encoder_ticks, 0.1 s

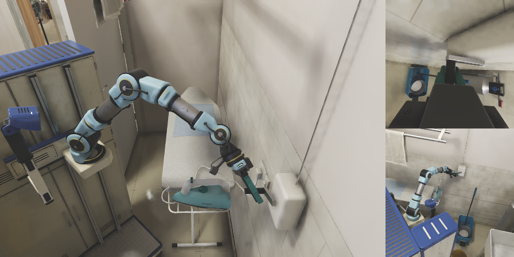R joints 56 40 -18 77 -32 24 -7, 391 -884 1176, -8 -76 -64, -52 -52 68, 20. Torso joints 740. Camera -132 -1097 1846, 58 56 -59, 69 -72 -1
2682,2500,1848,2921,1685,2316,1972,20,740

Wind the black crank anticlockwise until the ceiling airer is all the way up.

2743,2553,1869,2895,1695,2277,1946,0,740
